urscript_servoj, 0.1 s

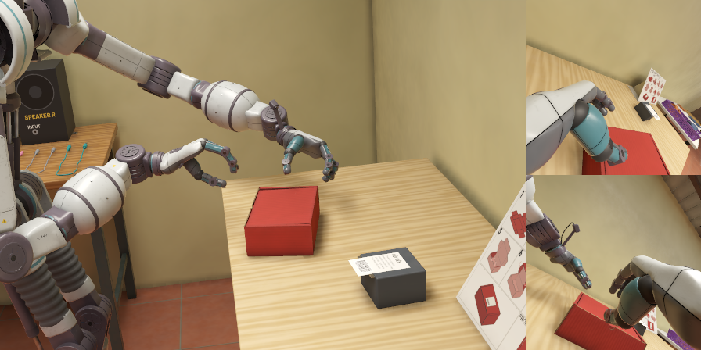R joints 7 16 -54 119 -73 -63 73, 505 46 154, 78 -7 -62, 62 -5 79, 36, tips 21 30 153, 30 86 155, 6 87 155. L joints 49 44 -61 83 125 -25 7, 721 94 131, -12 -92 -37, -99 9 12, 85, tips 21 -5 153, 29 -110 155, 5 -111 154. Torso joints 559. Base. Camera 747 -1778 823, -7 93 -35, 100 5 -8
servoj([0.1216, 0.2830, -0.9371, 2.0763, -1.2758, -1.1044, 1.2744]) # right
rq_move(178) # right
set_thumb([0.021, 0.030, 0.153]) # right
set_index([0.030, 0.086, 0.155]) # right
set_middle([0.006, 0.087, 0.155]) # right
servoj([0.8577, 0.7753, -1.0688, 1.4436, 2.1846, -0.4343, 0.1248]) # left
rq_move(73) # left
set_thumb([0.021, -0.005, 0.153]) # left
set_index([0.029, -0.110, 0.155]) # left
set_middle([0.005, -0.111, 0.154]) # left
set_torso([0.559])
set_base([0.000, 0.000, 0.0000])

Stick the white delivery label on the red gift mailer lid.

servoj([0.1167, 0.3153, -0.9177, 2.1219, -1.2574, -1.0986, 1.2515]) # right
rq_move(177) # right
set_thumb([0.022, 0.030, 0.153]) # right
servoj([0.8684, 0.7609, -1.0474, 1.4161, 2.1683, -0.5073, 0.0428]) # left
rq_move(74) # left
set_index([0.029, -0.111, 0.155]) # left
set_base([0.000, 0.000, 0.0001])
